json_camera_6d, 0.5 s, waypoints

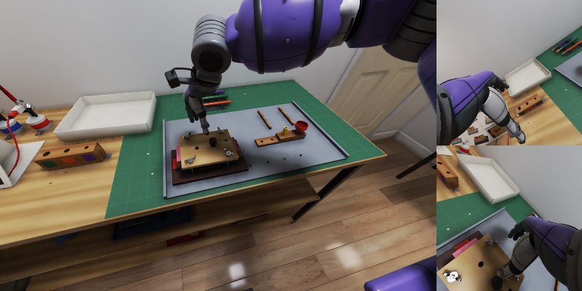R -56 -63 456, 10 78 62, -49 -50 71, 74, tips 15 4 125, 21 91 126, 4 94 126, -12 95 122. L -433 -85 206, 0 67 74, 24 72 -65, 96, tips 15 12 123, 21 -106 124, 4 -106 125, -13 -107 122. Base. Head -14 48. Camera 424, 0 -67 -74
{"right": {"position": [-0.056, -0.063, 0.456], "rotation": [-0.865, 0.372, -0.337, -0.492, -0.501, 0.712], "gripper": 0.074, "thumb": [0.015, 0.004, 0.125], "index": [0.021, 0.091, 0.126], "middle": [0.004, 0.094, 0.126], "ring": [-0.012, 0.095, 0.122]}, "left": {"position": [-0.433, -0.085, 0.206], "rotation": [0.970, -0.180, 0.162, 0.242, 0.720, -0.650], "gripper": 0.096, "thumb": [0.015, 0.012, 0.123], "index": [0.021, -0.106, 0.124], "middle": [0.004, -0.106, 0.125], "ring": [-0.013, -0.107, 0.122]}, "base": [0.000, 0.000, 0.000], "head": [-0.244, 0.837]}

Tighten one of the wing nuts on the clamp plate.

{"right": {"position": [-0.063, -0.064, 0.449], "rotation": [-0.824, 0.420, -0.381, -0.560, -0.497, 0.662], "gripper": 0.036, "thumb": [0.015, 0.024, 0.124], "index": [0.021, 0.073, 0.126], "middle": [0.004, 0.072, 0.126], "ring": [-0.012, 0.073, 0.122]}, "left": {"position": [-0.433, -0.085, 0.206], "rotation": [0.970, -0.180, 0.162, 0.243, 0.720, -0.650], "gripper": 0.096, "thumb": [0.015, 0.012, 0.123], "index": [0.021, -0.106, 0.124], "middle": [0.004, -0.106, 0.125], "ring": [-0.013, -0.107, 0.122]}, "base": [0.000, 0.000, 0.000], "head": [-0.239, 0.835]}
